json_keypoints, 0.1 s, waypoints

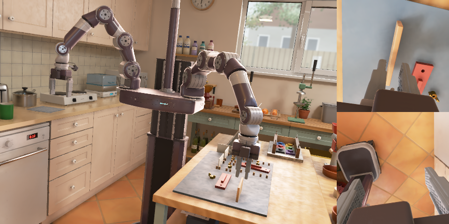R 323 -432 263, 0 0 -100, 0 -100 0, 94. L 436 521 95, -1 0 -100, 1 -100 0, 22. Base. Camera 1507 602 486, -92 -34 -18, -36 93 10
{"right": {"points": [323.0, -431.9, 382.9, 322.8, -375.0, 262.8, 322.7, -489.0, 262.9]}, "left": {"points": [436.4, 521.8, 214.9, 435.9, 500.5, 95.0, 435.3, 542.3, 94.8]}, "base": [0.0, 0.0, 0.000]}

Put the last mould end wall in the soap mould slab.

{"right": {"points": [323.0, -432.1, 382.8, 322.9, -375.1, 262.8, 322.9, -489.1, 262.8]}, "left": {"points": [435.6, 521.9, 213.3, 436.1, 500.9, 93.3, 435.2, 542.7, 93.2]}, "base": [0.9, -0.1, 0.000]}
